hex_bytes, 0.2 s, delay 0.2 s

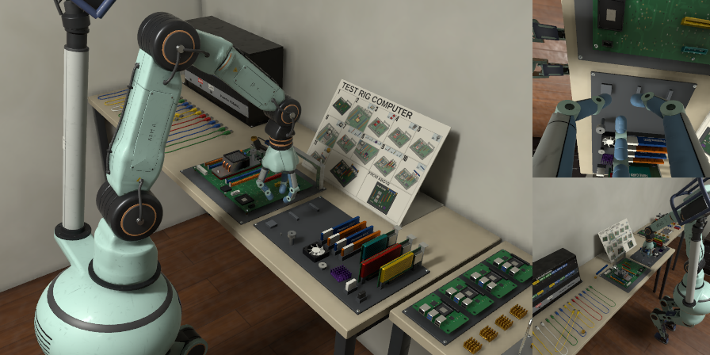R 40 804 1228, 0 100 1, 98 0 22, 33, tips 0 -25 147, 21 12 146, -22 12 146. Base. Camera 891, 0 52 85, 100 0 0

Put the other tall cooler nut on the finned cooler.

63F7B080B7FE7FA672C49800800800800800800800800800800800800
